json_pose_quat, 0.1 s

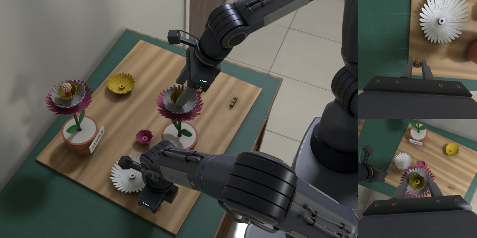R 487 -81 270, 41 10 -91, 25 -97 0, 54. L 500 126 65, 8 -2 -100, -26 -96 0, 24. Base. Camera 333 591 1087, 14 -58 -80, -97 -23 0
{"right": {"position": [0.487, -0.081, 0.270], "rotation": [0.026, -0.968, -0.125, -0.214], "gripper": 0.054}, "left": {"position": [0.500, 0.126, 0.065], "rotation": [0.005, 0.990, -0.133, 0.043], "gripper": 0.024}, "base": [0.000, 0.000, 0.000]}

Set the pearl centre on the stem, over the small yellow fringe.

{"right": {"position": [0.477, -0.092, 0.284], "rotation": [0.026, -0.969, -0.125, -0.214]}, "left": {"position": [0.498, 0.106, 0.109], "rotation": [0.005, 0.990, -0.134, 0.042], "gripper": 0.015}}
